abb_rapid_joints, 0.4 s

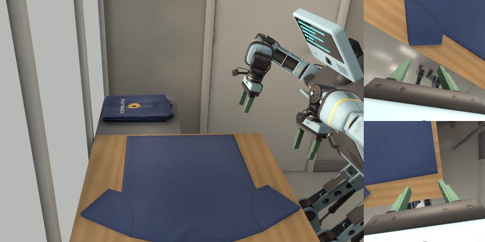R joints 150 47 -98 121 -81 88 -104, 463 -189 182, 23 -1 -97, -3 -100 1, 70. L joints 149 50 -88 137 106 -96 99, 368 199 182, 19 7 -98, 22 -98 -3, 70. Torso joints 321. Base. Camera 997 1276 874, -16 -88 -45, -99 16 3
T_ROB_R: MoveAbsJ [150.3,46.6,-97.5,121.3,-80.5,88.1,-104.3], vmax, fine, tool0;
T_ROB_R: g_MoveTo 70.0;
T_ROB_L: MoveAbsJ [148.6,50.4,-87.9,136.9,106.3,-96.2,99.0], vmax, fine, tool0;
T_ROB_L: g_MoveTo 70.0;
Set_torso [321.0];
Set_base [0.0,0.0,0.0];

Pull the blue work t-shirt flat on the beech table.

T_ROB_R: MoveAbsJ [144.1,50.2,-103.1,129.4,-98.4,81.2,-97.4], vmax, fine, tool0;
T_ROB_R: g_MoveTo 55.0;
T_ROB_L: MoveAbsJ [143.0,53.3,-97.4,141.8,88.1,-92.5,107.0], vmax, fine, tool0;
T_ROB_L: g_MoveTo 55.0;
